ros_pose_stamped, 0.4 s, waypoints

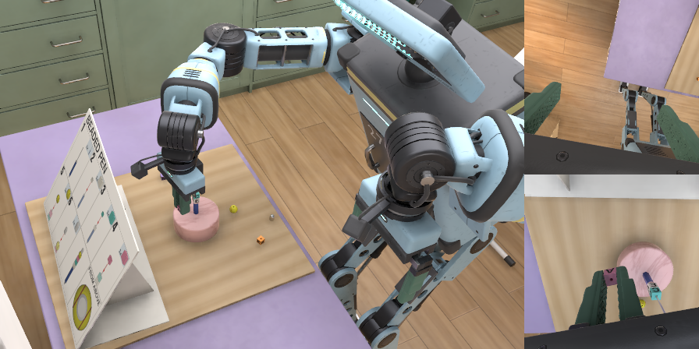R 579 -94 172, 2 1 -100, 19 -98 0, 13. L 441 351 457, 0 0 -100, 0 -100 0, 110. Base. Camera 839 694 1109, -35 -61 -71, -90 44 6
right_pose: {position: {x: 0.5795, y: -0.0939, z: 0.1719}, orientation: {x: -0.995, y: -0.095, z: -0.009, w: 0.003}}
right_gripper: {position: 0.0132}
left_pose: {position: {x: 0.4406, y: 0.3513, z: 0.4569}, orientation: {x: 1.000, y: 0.000, z: 0.000, w: 0.001}}
left_gripper: {position: 0.1100}
base: {forward: 0.0000, left: 0.0000, turn_left: 0.000}

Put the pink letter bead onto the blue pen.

right_pose: {position: {x: 0.5335, y: -0.1481, z: 0.2249}, orientation: {x: -1.000, y: -0.011, z: -0.002, w: 0.004}}
right_gripper: {position: 0.0001}
left_pose: {position: {x: 0.4406, y: 0.3512, z: 0.4570}, orientation: {x: 1.000, y: 0.000, z: 0.001, w: 0.000}}
base: {forward: -0.0001, left: -0.0001, turn_left: 0.000}
